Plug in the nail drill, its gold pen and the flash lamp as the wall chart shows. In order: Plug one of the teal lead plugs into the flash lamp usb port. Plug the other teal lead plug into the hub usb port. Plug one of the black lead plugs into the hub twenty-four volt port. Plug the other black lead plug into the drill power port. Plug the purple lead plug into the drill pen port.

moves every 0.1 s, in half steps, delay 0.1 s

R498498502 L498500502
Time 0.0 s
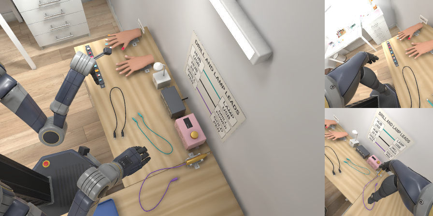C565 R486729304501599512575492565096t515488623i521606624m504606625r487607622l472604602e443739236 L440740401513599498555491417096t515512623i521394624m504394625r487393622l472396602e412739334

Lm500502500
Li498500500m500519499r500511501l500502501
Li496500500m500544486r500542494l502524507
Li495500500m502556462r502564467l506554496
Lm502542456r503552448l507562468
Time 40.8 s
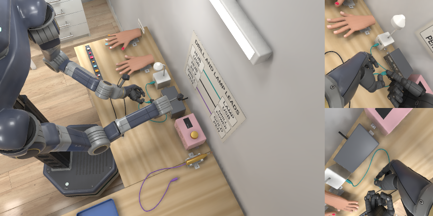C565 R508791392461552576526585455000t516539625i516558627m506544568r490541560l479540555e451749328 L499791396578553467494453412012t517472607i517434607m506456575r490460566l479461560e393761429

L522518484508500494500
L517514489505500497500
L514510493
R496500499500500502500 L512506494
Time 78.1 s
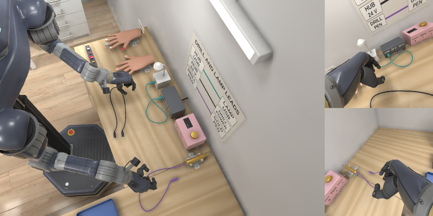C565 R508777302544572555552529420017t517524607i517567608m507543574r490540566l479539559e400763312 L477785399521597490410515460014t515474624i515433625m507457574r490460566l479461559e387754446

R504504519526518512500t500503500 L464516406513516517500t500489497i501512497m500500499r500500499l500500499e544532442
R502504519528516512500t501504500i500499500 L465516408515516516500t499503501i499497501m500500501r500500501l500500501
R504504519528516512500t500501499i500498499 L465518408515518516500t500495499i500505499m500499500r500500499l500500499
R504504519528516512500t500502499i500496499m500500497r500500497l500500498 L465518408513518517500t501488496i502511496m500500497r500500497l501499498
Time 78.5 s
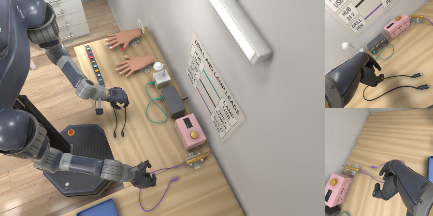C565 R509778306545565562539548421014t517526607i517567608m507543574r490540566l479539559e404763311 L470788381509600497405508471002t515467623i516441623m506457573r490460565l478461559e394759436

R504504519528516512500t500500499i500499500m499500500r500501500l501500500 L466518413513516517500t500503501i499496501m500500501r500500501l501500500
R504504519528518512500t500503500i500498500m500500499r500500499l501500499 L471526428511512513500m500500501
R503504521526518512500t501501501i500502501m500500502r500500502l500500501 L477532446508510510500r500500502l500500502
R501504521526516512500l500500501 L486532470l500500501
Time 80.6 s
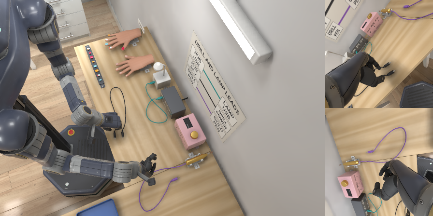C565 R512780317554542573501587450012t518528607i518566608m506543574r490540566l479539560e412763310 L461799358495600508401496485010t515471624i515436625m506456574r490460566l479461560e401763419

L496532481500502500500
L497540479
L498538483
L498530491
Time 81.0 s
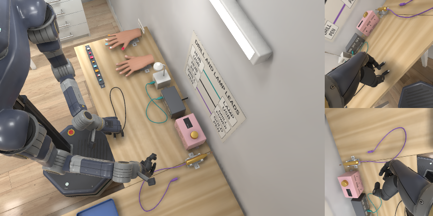C565 R512780317554542573501587450012t518528607i518566608m506543574r490540566l479539560e412763310 L461806355495600508401496486010t515471624i515436625m506456574r490460566l479461560e402763417

L498524498
L498520500
L498512502
hold
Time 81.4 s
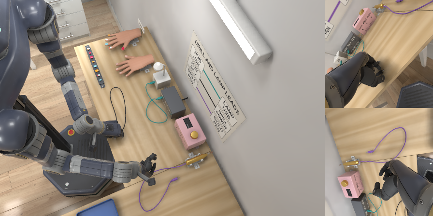C565 R512780317554542573501587450012t518528607i518566608m506543574r490540566l479539560e412763310 L461812353495600508401497486010t515471624i515436625m506456574r490460566l479461560e402763416

hold
Lt500496500i500502500
Lt500495500i500503500
hold
Lt500496500i501504500
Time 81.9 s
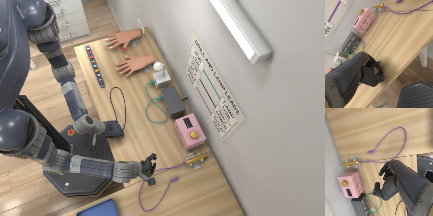C565 R512780317554542573501587450012t518528607i518566608m506543574r490540566l479539560e412763310 L461812353496600508401497486007t515468624i515437625m506456574r490460566l479461560e402763417

Lt500497500
Lt500497500i501504500
Lt500496500i501505500
Li500505500
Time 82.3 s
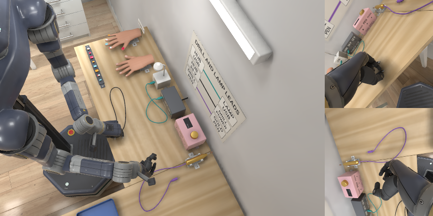C565 R512780317554542573501587450012t518528607i518566608m506543574r490540566l479539560e412763310 L461812353496600508401497486002t515464624i516438626m506456574r490460566l479461560e402763417

Lt500498500i501507500
Li501505499
Lt500495498i501508497m500500498r500500498l500500498
Lm500500497r500500497
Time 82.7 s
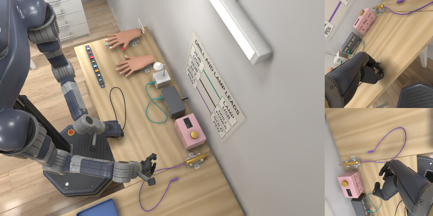C565 R512780317554542573501587450012t518528607i518566608m506543574r490540566l479539560e412763310 L462812353496600508401497486000t515463625i515440627m506456574r490460566l479461560e402763417

L496504501t500493498i501509497m500500497l500500497
L496490501m500500497r500500497
L496472501m500500497r500500497l501499498
L500454502498498502500t501493498i501507498m500500497l501499498
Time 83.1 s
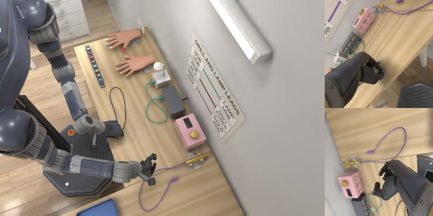C565 R512780317554542573501587450012t518528607i518566608m506543574r490540566l479539560e412763310 L461811353495600508401497486000t515463624i516441626m506456571r490460563l479461557e402763417

L504448501496496501500
L512456501491488504500m500500497r500499498l500499498
L520470500484480509500
L529484500479476510500
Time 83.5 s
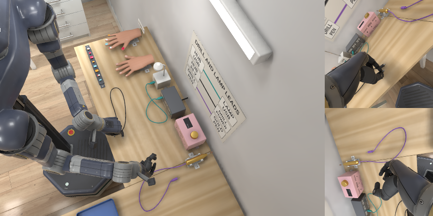C565 R512780317554541573501587450012t518528607i518566608m506543574r490540566l479539560e412763310 L462801353493600504402494481000t515463624i516442626m507456568r490460560l479460555e403763415

L531492501477474509500
L531496501477474509500
L528496502477474511500
L529496500475474511500
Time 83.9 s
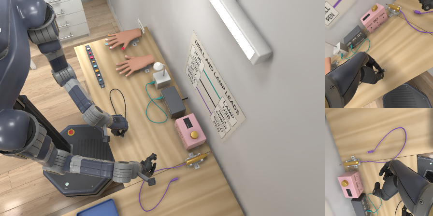C565 R512780317554542573501587450012t518528607i518566608m506543574r490540566l479539560e412763310 L470799352486598483409481463000t515463624i516442626m507456566r490459559l479459554e404763410

L531496501475474509500
L528496502477472509500
L529496500477472509500
L529496500477474509500
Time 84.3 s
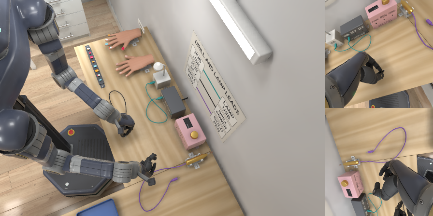C565 R512780317554542573501587450012t518528607i518566608m506543574r490540566l479539560e412763310 L476798352484592465419468451000t515463624i516442626m507456566r490459559l479459554e405763408

L528496502477474509500e504498480
L529496500477474511500
L531496499477472511500
L537496500479472512500
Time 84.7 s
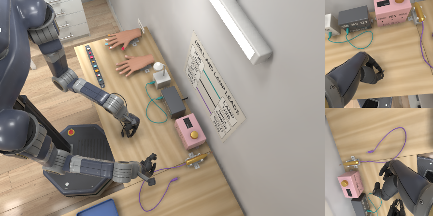C565 R512780317554542573501587450012t518528607i518566608m506543574r490540566l479539560e412763310 L483797351487583446433452443000t515463624i516442626m507456566r490459559l479459554e407762404

R497500503 L541494499482472515500
R495504513 L548492496484470515500
R494508525 L552492495488470518500
R494514538 L557492494491472521500
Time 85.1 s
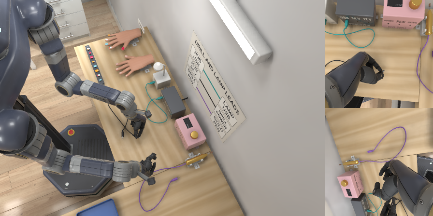C565 R512780318554542573501587450012t518528607i518566608m506543574r490540566l479539560e411763310 L493796350492573432453437438000t515463624i516442626m507456566r490459559l479459554e412760397

R491520549 L563490494493472521500
R494522554 L567490493497472524500
R498522553 L569490493499474524500
R507522551 L568488491501476523500
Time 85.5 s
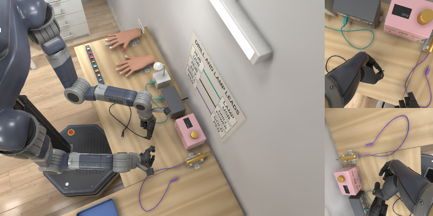C565 R511785328554542573501587450012t518528607i518566608m506543574r490540566l479539560e407763310 L507794348495568427479428434000t515463624i516442626m507456566r490459559l479459554e427753385

R514522546 L563488492503478521500
R514516536 L546490496502484517500
R511510523 L527494498502490511500
R504504511 L510496500
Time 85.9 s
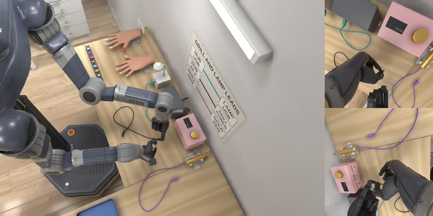C565 R513789337554541573501587450012t518528607i518566608m506543574r490540566l479539560e409763309 L521792346496568426501426432000t515463624i516442626m507456566r490459559l479459554e445740379

hold
R498498502
Lt502492498r500499499
hold
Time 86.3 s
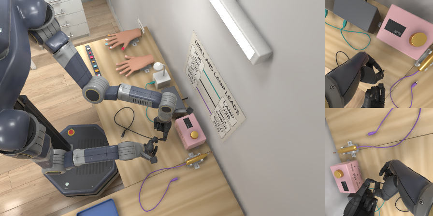C565 R514790339554541573501587450012t518528607i518566608m506543574r490540566l479539560e409763309 L523792346496568427504427432000t515463624i516442626m507456566r490459559l479459554e448737379

R500500502
R506504512500502498500
R514510521501502496500
R519514527
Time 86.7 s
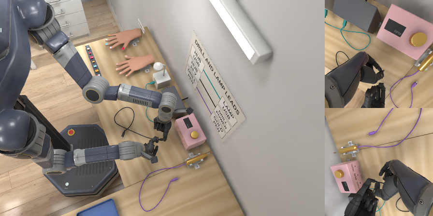C565 R515791340555541573501587450012t518528607i518566608m506543574r490540566l479539560e410763309 L523792346496568427504427432000t516462625i516441626m507456566r490458559l479459554e448738379

R521514527500502498500
R518510522
R511506517
R504502509
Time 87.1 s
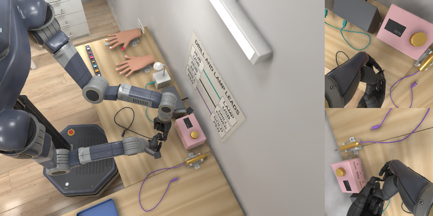C565 R520794346556540573502587451012t518528607i518566608m506543574r490540566l479539560e414763309 L523792346496568427504427432000t516462625i516441626m507456566r490458559l479459554e448738379

R499500504
hold
Rt500504500i500496500 L498498500500500502500
Rt499505500i500495500
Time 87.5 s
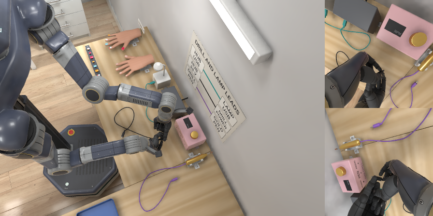C565 R520794346556540573502587451012t518528607i518566608m506543574r490540566l479539560e415763309 L523792346496568427504427432000t516462625i516441626m507456566r490458559l479459554e448738379

Rt500505500i501495500 L500498502500500500500
Ri501495500 L498500502
Ri500495500
Rt500501500i500495500
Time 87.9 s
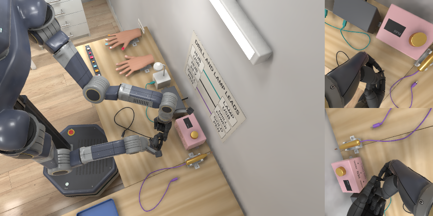C565 R520794346556540573502587451004t518533607i518560608m506543574r490540566l479539560e415763309 L523792346495568427504427432000t516462625i516441626m507456566r490458559l479459553e448737379

Rt500502500i500500499
R500498502t500503499i500501499
Rt500505497i501493496m500500499r500500499l500500499
Rt501511493i503485492m500500497r500500497l500500497
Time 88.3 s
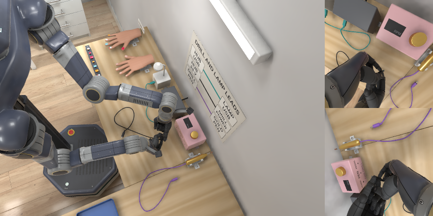C565 R520794346556540573502587451001t518535607i518559608m506543574r490540566l479539560e415763309 L523792346495568427504427432000t516462625i516441626m507456566r490458559l479459553e448737379

Rt502515490i504481489l501500497
Rm500500497r500500497
Rt502516491i504482489m500500497r500500497l501501497
Rm500500497
